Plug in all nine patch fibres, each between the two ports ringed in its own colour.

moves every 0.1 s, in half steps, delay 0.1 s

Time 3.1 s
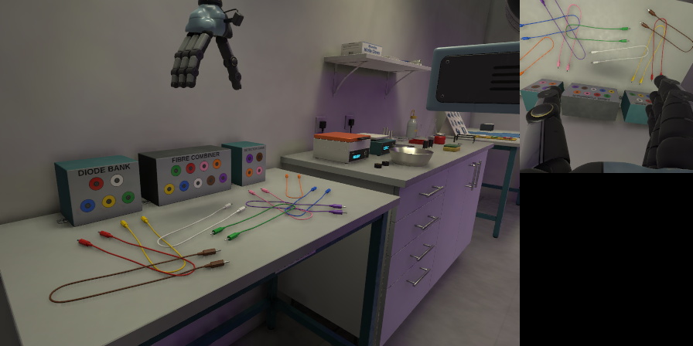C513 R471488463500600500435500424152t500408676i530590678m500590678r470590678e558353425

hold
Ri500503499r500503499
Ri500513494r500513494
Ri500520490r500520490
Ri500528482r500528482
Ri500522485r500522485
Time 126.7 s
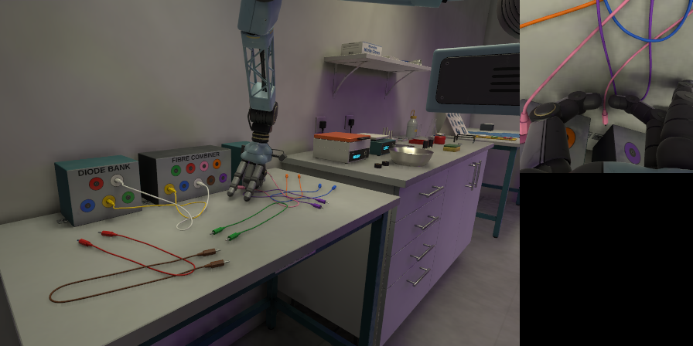C513 R498579521488599502461497408007t500481656i530620661m500512657r470619662e506430436

Rt500499501i500508493
Rm500503501r500503497
Ri500503497m500504501r500503497
Rm500504502r500504497
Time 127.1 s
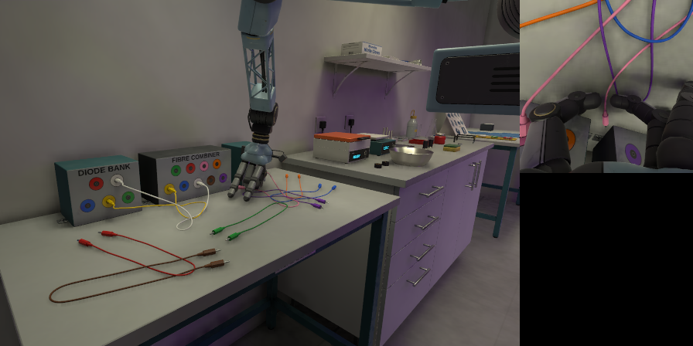C513 R498579521488599502461497408012t500480657i530626656m500516659r470617663e506430436

Rt500502501m500500502r500507494
R500504500t500505500m500497501r500508493
R500504500500498500500m500496501
Rt500504500m500496500
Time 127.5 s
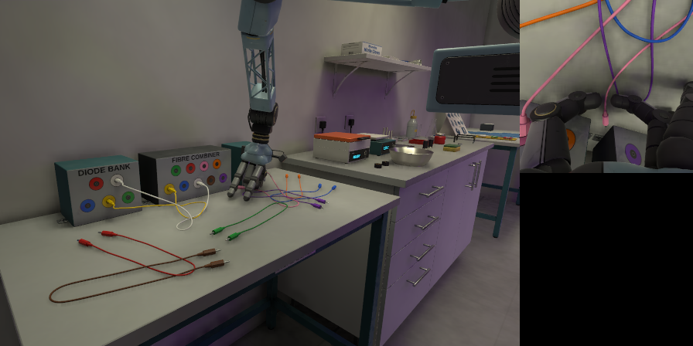C513 R498579521488599502461497408012t500481658i530625657m500517660r470621660e506430436

Rt500504500m500496500
Rm500501501
Rt500503500m500502501
Rt500503500
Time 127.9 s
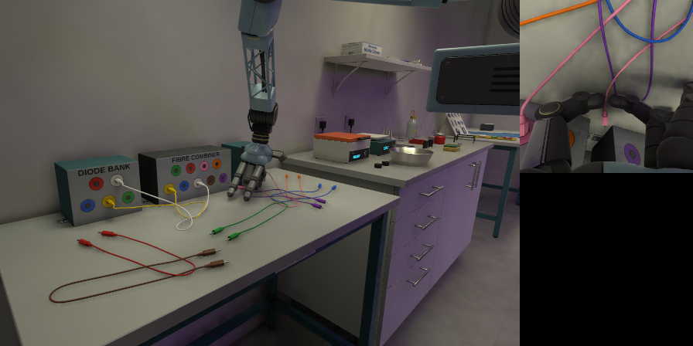C513 R498579521488599502462497408004t500486658i530625657m500514659r470622659e506430436

Rt500504500
hold
Rt500504500
Rt500504500
hold
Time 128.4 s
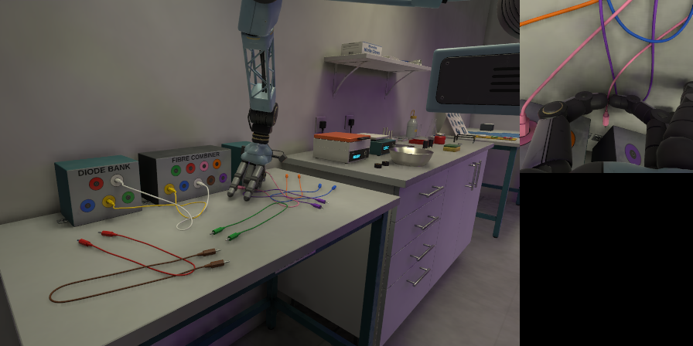C513 R498579521488599502461497408001t500490658i530625657m500515659r470622659e506430437

Rt500503500
Rt500502498i500498502m500494498r500501498
Rt500510493i500493506m500481490r500499501
Rt500517487m500471480r500495504
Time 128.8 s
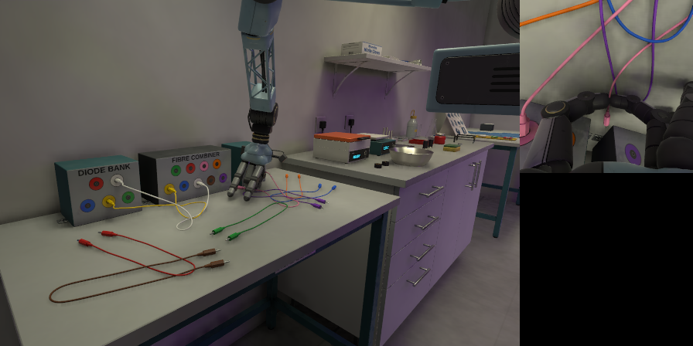C513 R498579521488599502461497408000t500493658i530625657m500515659r470622659e506430437

Rt500519485i500493506m500469477r500493505
Ri500492506m500469478r500492506
R501502502496500501500r500492506
R501502502490500504500i500492506r500492505
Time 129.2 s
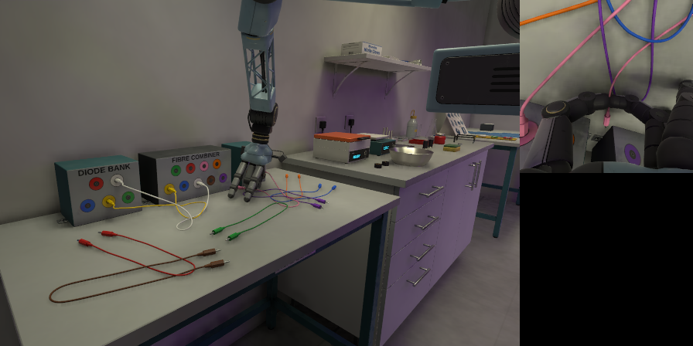C513 R498580521488599502461497408000t500495656i530620661m500512658r470615665e506430437

R503498503485500508500i500492506r500492505
R503494503482500510500t500519486i500492505r500494504
R501494502487500506500i500492505r500493504
Rt500517487i500492505m500472480
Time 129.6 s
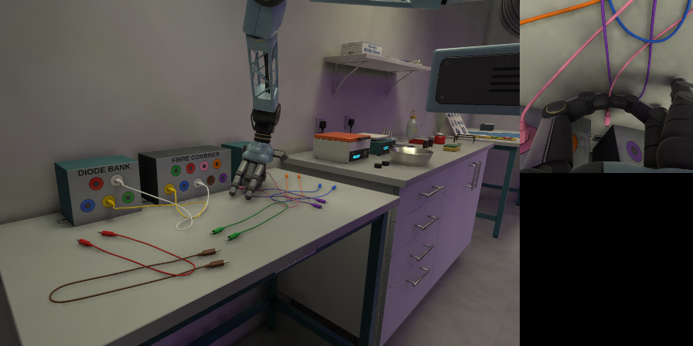C513 R498579521485599494462488408000t500494657i530612667m500512658r470606671e510430443

Ri500492505r500496502
R500500500t500514490i500492505m500476485r500495503
Rt500511493i500491504m500481489r500493503
R502498499t500508495i500494503m500485492r500495502
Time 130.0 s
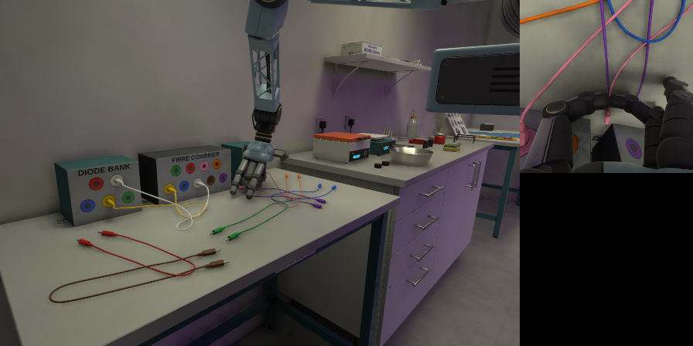C513 R498579521483598490462484409000t500494657i530601674m500512659r470600674e510430445

R503488495498504501500t500509494i500497501r500499500
R506478492497508503500i500497501m500484491r500499500
R511470491493516504500i500498500
R511468488490524504500
